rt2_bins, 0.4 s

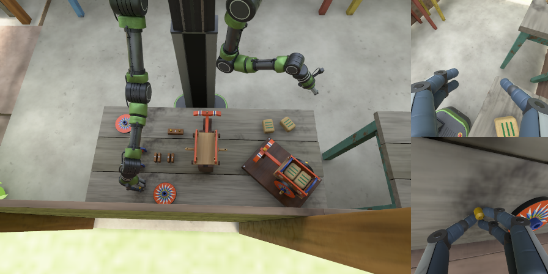R 711 -274 20, 25 24 -94, -25 95 18, 4, tips 0 -13 144, 12 14 146, -12 4 144. L 172 624 234, -36 55 -76, 90 41 -12, 73, tips 0 46 145, 12 -45 146, -12 -44 146. Base. Camera 882 108 1302, -35 -3 -94, -3 100 -2

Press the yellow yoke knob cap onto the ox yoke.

0 128 128 130 128 128 128 255 128 128 129 128 126 128 128 127 128 128 128 128 128 128 128 106 128 128 128 128 128 128 128 128 128 128 128 128
